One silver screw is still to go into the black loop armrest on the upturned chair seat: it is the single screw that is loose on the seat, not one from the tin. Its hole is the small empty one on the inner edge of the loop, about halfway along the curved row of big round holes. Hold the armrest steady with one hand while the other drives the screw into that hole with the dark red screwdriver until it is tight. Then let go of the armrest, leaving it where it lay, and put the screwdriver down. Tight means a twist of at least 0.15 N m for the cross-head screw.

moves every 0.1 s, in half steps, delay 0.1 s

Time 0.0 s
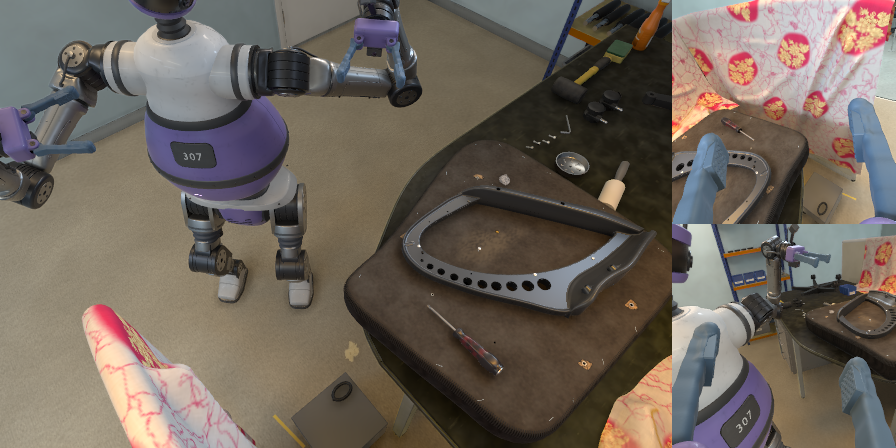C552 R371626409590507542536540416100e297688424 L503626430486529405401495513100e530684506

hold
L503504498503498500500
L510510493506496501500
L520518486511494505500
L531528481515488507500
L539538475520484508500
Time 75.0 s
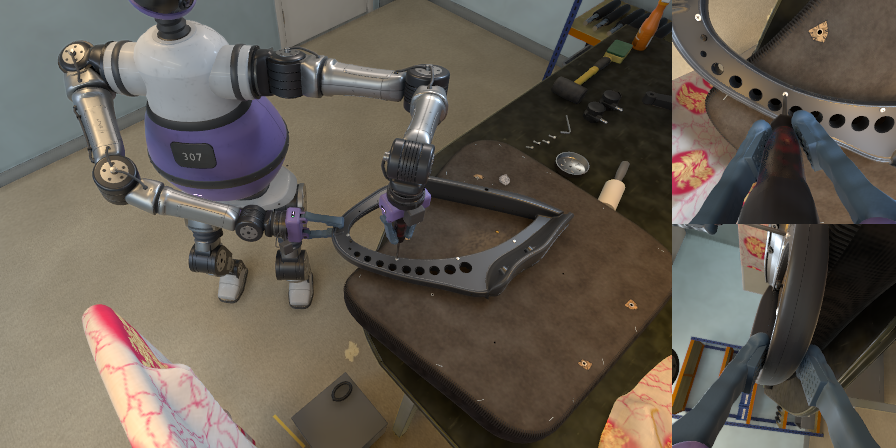C552 R488710404600504495496600501024e358683421 L518684379500600500590500543016e536650454

L498498497500416500500
L500500497500400500500e498492501
L500500497500398500500
L500500497500396500500
L500502497500396500500
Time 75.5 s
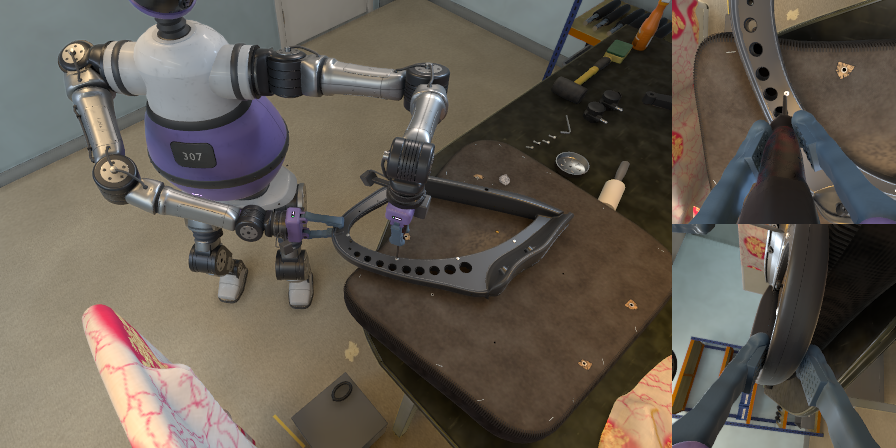C552 R488710404600504495496600501024e358682421 L517683378500600500530500595016e536649454

L502500499500396500500
L502498499500396500500
L503500498500396500500
L504500499500396500500
L503500500500396500500
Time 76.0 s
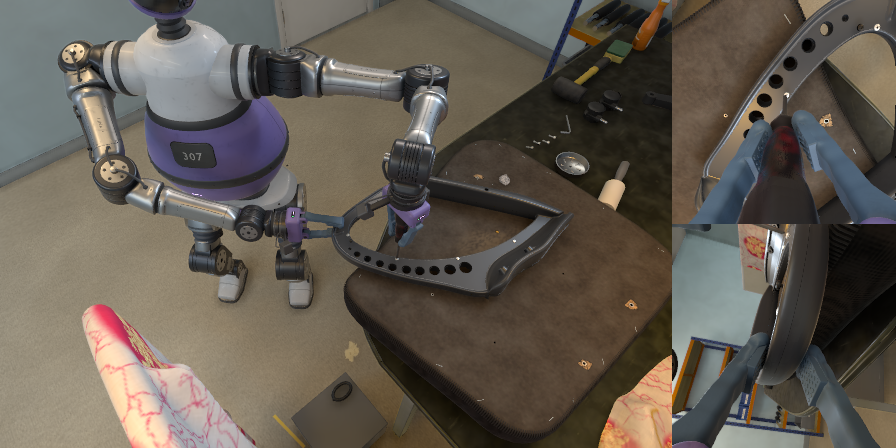C552 R488710404600504495496600501024e358682421 L518683378500600500444500583016e536650453

L503500500500396500500
L503500500500396500500e500496503
L501500502500396500500
L501498502500396500500
L502500503500396500500
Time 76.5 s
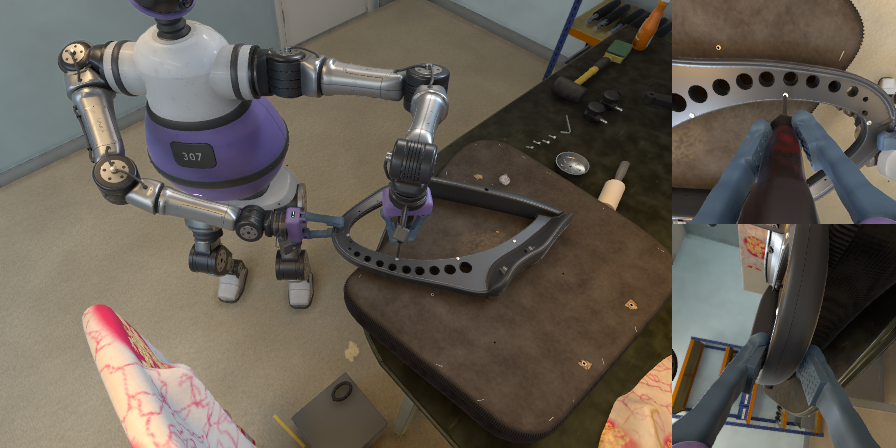C552 R488710404600504495496600501024e358682421 L519683378500600500401500487016e536649453

L501500502500394500500
L501500502500396500500
L501500502500396500500
L500500503500396500500e500494503
L500500503502396499500
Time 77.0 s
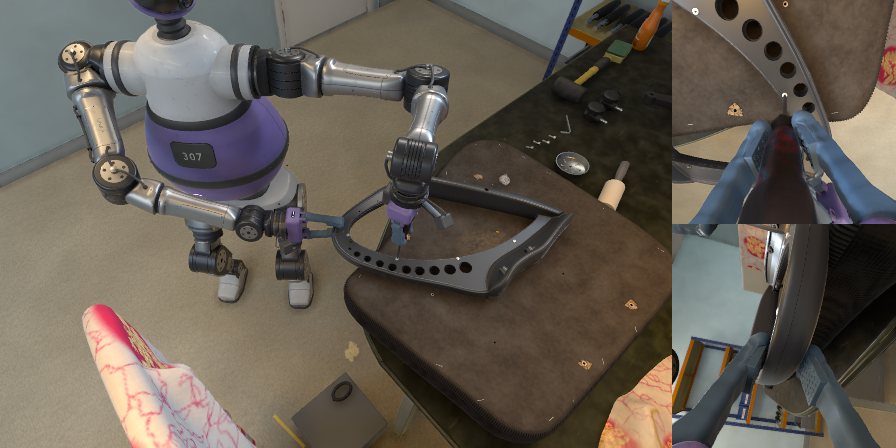C552 R488710404600504495496600501024e358682421 L519684379500600500458500409016e536650454

L498498501500396500500
L498500501500396500500
L498502501500404500500
L498504501500440500500
L500506500
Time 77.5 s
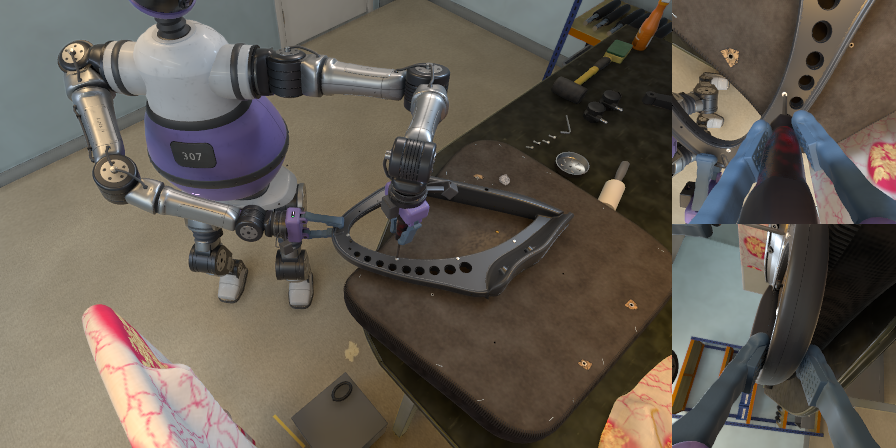C552 R488710404600504495496600501024e358682421 L518684379500600500548500412016e536650454

L500510500
L500512500500500500500
L500512500
hold
hold
hold
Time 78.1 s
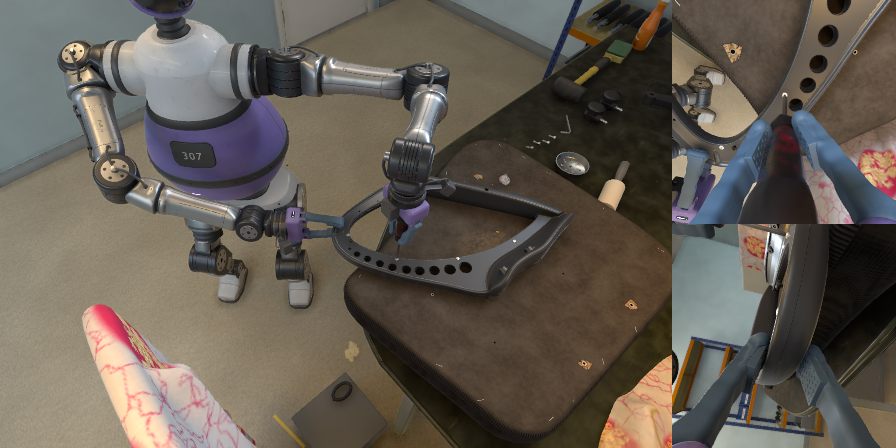C552 R488710404600504495496600501024e358682421 L518684379501600500551499414016e536650455

hold
hold
L502512499501544502500
L503512498501590502500
L503512498500604500500
L502512496500606500500
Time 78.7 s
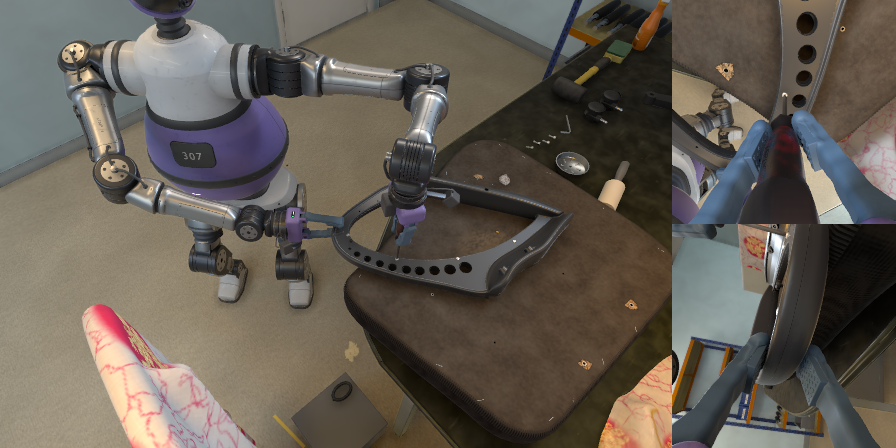C552 R488710404600504495496600501024e358682421 L519684379500600500511500401016e536650455

L502512496500608500500e498496501
L502512496500608500500e500494503
L502512496500606500500
L502512496500606500500
L500512497500608500500
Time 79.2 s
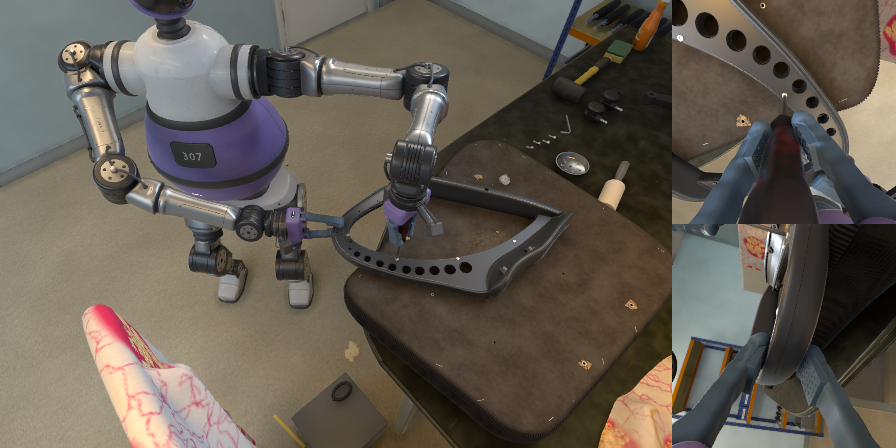C552 R488710404600504495496600501024e358682421 L519685379500600500422500437016e536649454

L500512497500608500500
L500512497500608500500
L500512497500606500500
L499512498499606498500
L499512498499608498500
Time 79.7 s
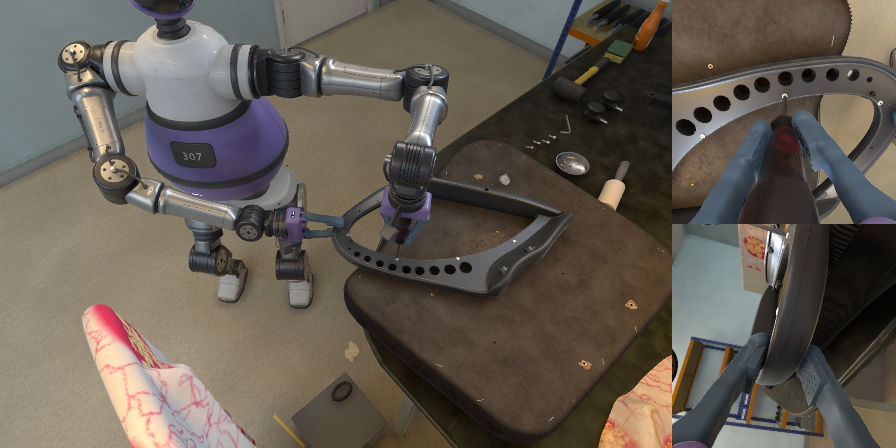C552 R488710404600504495496600501024e358682421 L518685378500600501405500531016e536650453

L502512499498608501500e500494507
L502512499498606501500e502494506
L500512500500606500500
L499512498500608500500
L500512500500608500500
